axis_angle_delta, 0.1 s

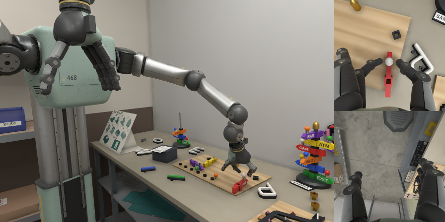R 444 -196 486, 0 0 -100, 0 100 0, 126, tips 0 -75 145, 23 74 147, 0 74 147, -23 74 147. L 550 484 72, 0 50 -87, 99 -9 -5, 30, tips 0 25 145, 23 -94 137, 0 -23 146, -23 -92 138. Base. Camera 880 -448 485, -63 77 -13, 78 63 -4

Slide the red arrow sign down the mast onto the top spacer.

right position: 0.0 0.0 0.0; rotation: 0.44 -0.90 -0.03 0.1
left position: 0.0 -1.2 0.8; rotation: -0.96 -0.29 0.00 1.6; gripper: 3.2; thumb: 0.0 0.1 0.0; index: 0.0 -0.4 -0.4; middle: 0.0 0.0 0.1; ring: 0.0 -1.0 -0.8
base: 0.0 0.0 0.0
